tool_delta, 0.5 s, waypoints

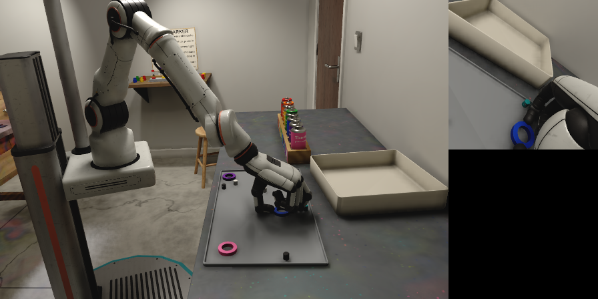R 125 516 836, 4 100 0, 99 -4 -12, 20, tips 24 37 154, 24 96 156, 9 61 100, -14 57 90, -30 56 81. Base. Camera 517, -2 36 93, 100 6 0

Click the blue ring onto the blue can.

R521503476500500500485t500504500i500496499m500500492r500501492l500502494 B500500500
